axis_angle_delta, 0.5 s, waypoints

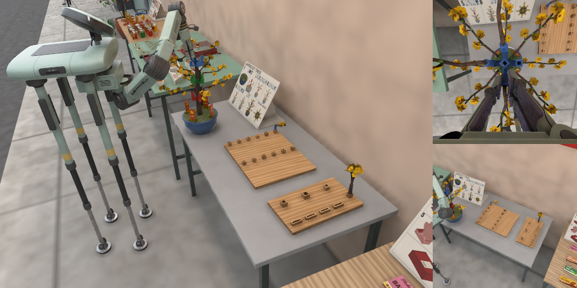R 592 107 459, 14 2 -99, 24 -97 2, 12. Base. Camera 670 -1701 1070, 1 83 -56, 99 -7 -8

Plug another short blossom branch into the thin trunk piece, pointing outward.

position: 0.1 0.4 0.5; rotation: 0.18 0.91 -0.38 0.2; gripper: 0.0
base: 0.0 0.0 0.0
